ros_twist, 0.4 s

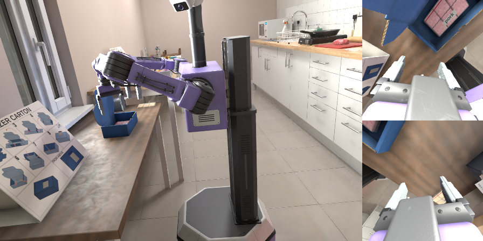R 463 -366 119, 0 0 -100, 80 -60 0, 87. L 471 20 152, 0 0 -100, -86 -51 0, 87. Base. Camera 66 1115 453, 8 -94 -33, -99 -4 -12

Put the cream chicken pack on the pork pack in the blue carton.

right_twist: {linear: {x: -0.039, y: -0.242, z: 0.009}, angular: {x: 0.01, y: -0.01, z: -1.16}}
right_gripper: {position: 0.087}
left_twist: {linear: {x: 0.000, y: 0.000, z: 0.000}, angular: {x: 0.00, y: 0.00, z: 0.00}}
left_gripper: {position: 0.087}
cmd_vel: {linear: {x: 0.000, y: 0.000}, angular: {z: 0.000}}
